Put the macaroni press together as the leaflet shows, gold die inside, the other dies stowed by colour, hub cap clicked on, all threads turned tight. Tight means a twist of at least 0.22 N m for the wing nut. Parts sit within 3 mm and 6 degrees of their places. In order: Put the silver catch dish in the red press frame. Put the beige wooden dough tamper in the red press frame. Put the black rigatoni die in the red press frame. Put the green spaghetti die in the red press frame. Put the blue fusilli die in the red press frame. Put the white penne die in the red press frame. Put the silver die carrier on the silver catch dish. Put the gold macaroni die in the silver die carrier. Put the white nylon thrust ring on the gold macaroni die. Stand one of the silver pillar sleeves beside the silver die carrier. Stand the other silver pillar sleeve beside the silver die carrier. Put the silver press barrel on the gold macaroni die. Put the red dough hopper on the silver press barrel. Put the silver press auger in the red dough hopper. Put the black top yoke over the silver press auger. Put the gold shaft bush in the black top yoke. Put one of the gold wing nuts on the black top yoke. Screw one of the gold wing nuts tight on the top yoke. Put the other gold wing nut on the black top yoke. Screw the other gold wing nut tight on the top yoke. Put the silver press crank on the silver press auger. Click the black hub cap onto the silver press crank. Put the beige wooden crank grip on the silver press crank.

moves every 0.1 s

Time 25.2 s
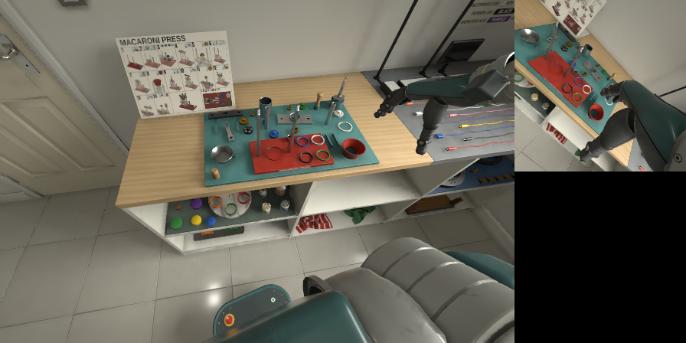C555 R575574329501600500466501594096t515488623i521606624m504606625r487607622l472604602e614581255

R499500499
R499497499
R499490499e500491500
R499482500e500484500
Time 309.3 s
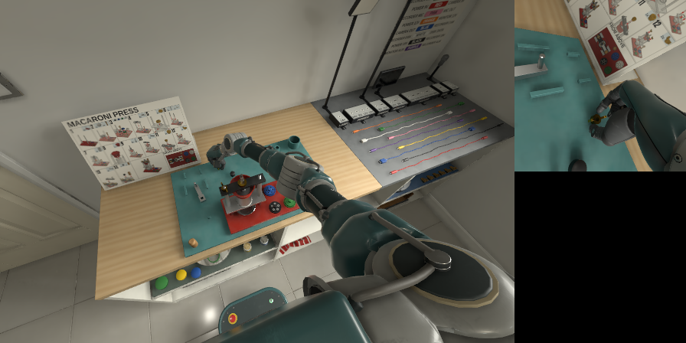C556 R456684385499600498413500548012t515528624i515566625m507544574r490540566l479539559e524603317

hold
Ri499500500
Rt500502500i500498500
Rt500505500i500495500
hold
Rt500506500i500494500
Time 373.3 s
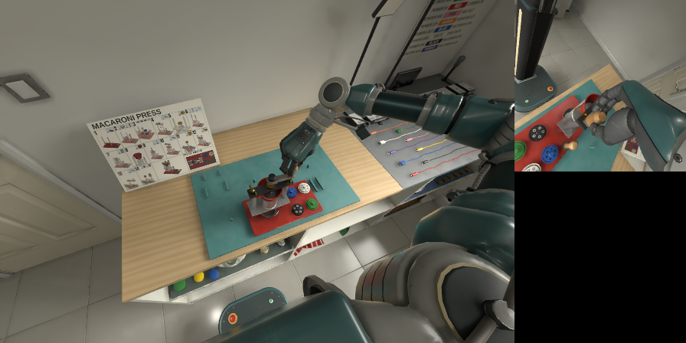C556 R525619337493600502424496435016t515531624i524561625m506562625r490543556l478542550e602553301

Rt501506499i499496499m500497499
Rt500499500i501500500m500500499
Ri500501500m500501500
Rt500499500i500502500m500502500
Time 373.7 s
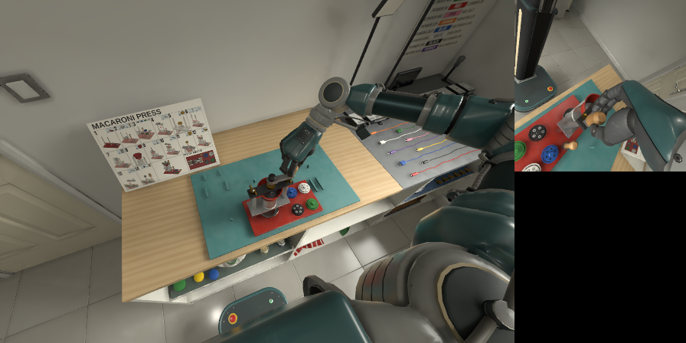C556 R525619337493600503424496435019t515528624i524562626m506563625r490543556l478542550e602553301

Rt500499500i500503500m500503500
Rt500497500i500504500m500504500
Rt500494500i500507500m500506500r500498504l500498503
Rt500496500r500499503l500499503
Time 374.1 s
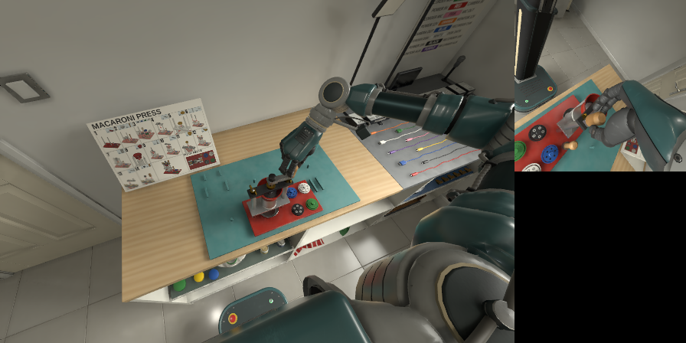C556 R525619337493600503424496435027t515525624i524567625m506568625r490542556l478542551e602553301

Rm500503500r500498507l500499504
Rr500499504
Rl501498504
Rr500500502
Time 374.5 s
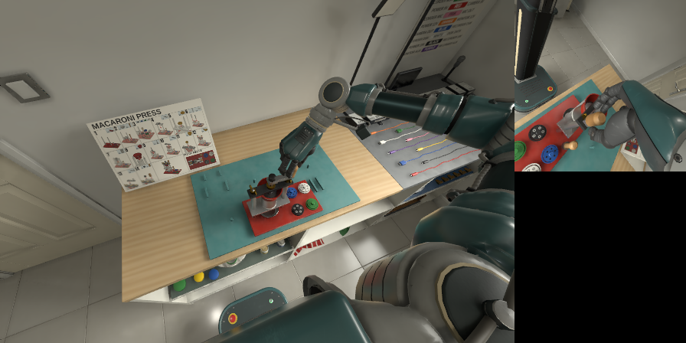C556 R525619337493600503424496435032t515523624i524571626m507570625r490540562l478540556e602553301

R499495498r500500502l501499503
R499489498t500499500i500501500m500501500r500500502
R501484498t500493500i500507500m500507500r500500502l500500502
R503482498t500488500i500512500m500512500r500500502
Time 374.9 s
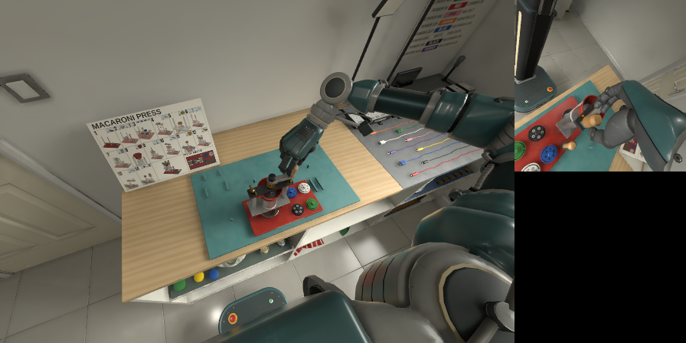C556 R526616337493600503424496435036t515521624i524573626m507573625r490540565l479539559e603553300

R511483496t500488500i500512500m500512500
R523486493
R534487491
R541487489
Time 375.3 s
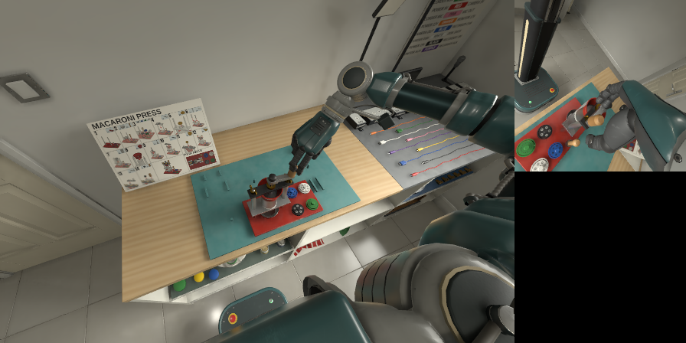C556 R535609335492600503424496435060t515510624i524584626m507584625r490540566l478539560e608552293

R540488489
R535490490
R525493493
R515495496
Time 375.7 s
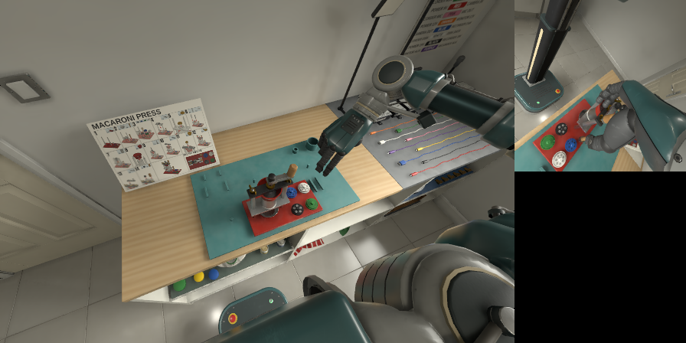C555 R550605332492600503424496435060t515510624i524585626m507584625r490540566l478539560e613552282

R507497497
R502499498500500500500
hold
hold
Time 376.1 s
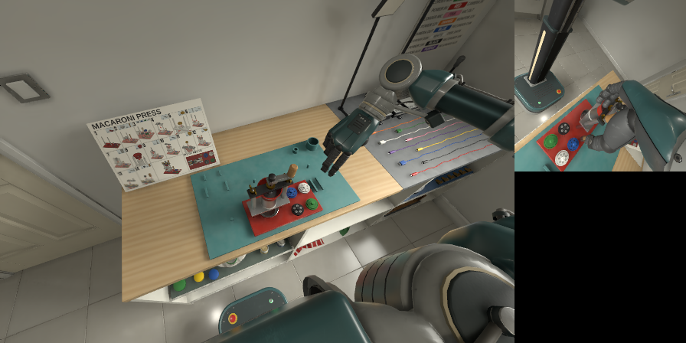C556 R552605331492600503424496435060t515510624i524585626m507584625r490540566l478539560e613552280

hold
hold
hold
hold
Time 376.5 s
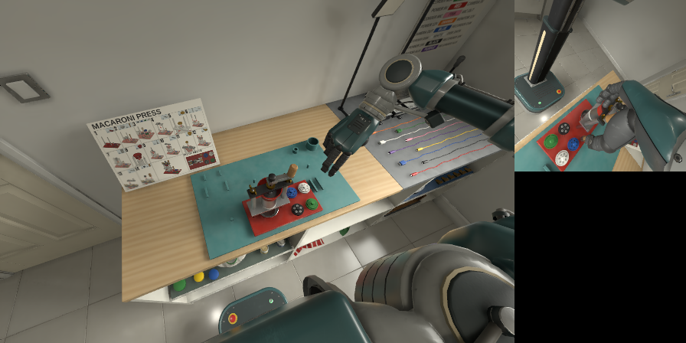C556 R552605331492600503424496435060t515510624i524585626m507584625r490540566l478539560e613552280

hold
hold
hold
hold
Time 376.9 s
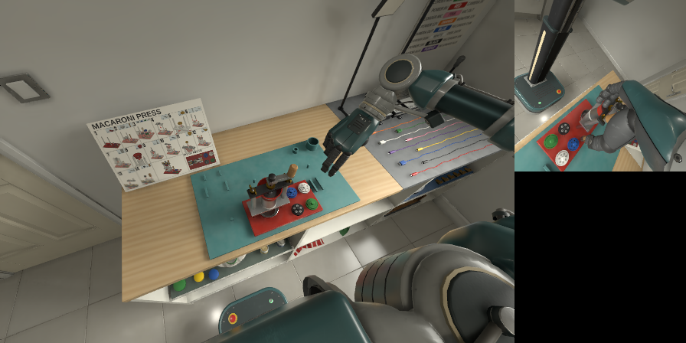C556 R552605331492600503424496435060t515510624i524585626m507584625r490540566l478539560e613552280

done
